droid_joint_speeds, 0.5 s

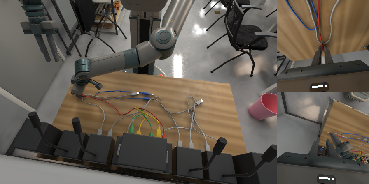R joints 67 83 -69 135 70 -72 44, 500 -402 201, 42 7 -91, -17 99 0, 30. L joints 70 -12 -92 60 83 -58 -24, 582 -301 23, -3 -43 -90, 100 -6 0, 13. Torso joints 761. Base. Camera 933 81 693, -52 -7 -85, -13 99 0

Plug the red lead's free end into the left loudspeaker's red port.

[0.00, 0.00, 0.00, 0.00, 0.00, 0.00, 0.00, 0.77, 0.22, 0.17, 0.05, 0.42, 0.05, -0.13, 0.27, 1.00, 0.000, 0.000, 0.000, 0.000]
